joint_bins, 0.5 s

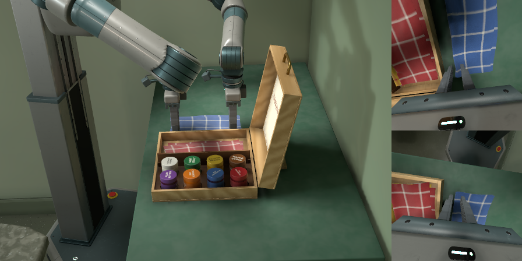R joints 68 20 -120 124 -130 74 -77, 337 -63 818, 0 0 -100, -23 97 0, 24. L joints 65 12 -101 89 65 -75 96, 528 -23 818, 0 0 -100, -23 97 0, 24. Torso joints 848. Base. Camera 811 -1515 1751, -23 82 -52, 97 24 -5

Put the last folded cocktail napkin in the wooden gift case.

132 131 129 134 131 130 128 53 133 127 128 131 132 126 130 53 128 128 128 128
